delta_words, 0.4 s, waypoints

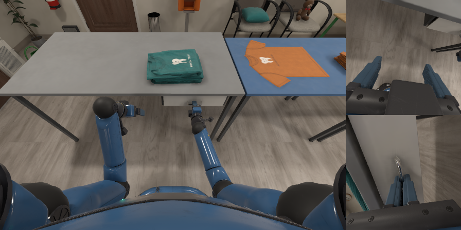R 139 716 573, 0 24 97, 0 97 -24, 8. L -199 570 394, 13 86 49, 99 -13 -3, 92. Base. Head 0 56. Camera 1410, 0 83 56, 100 0 0

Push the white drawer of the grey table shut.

R up 1 away 1 tipaway 0 open 20 L down 1 away 1 tipaway 0 open 1 B501500501 E499500
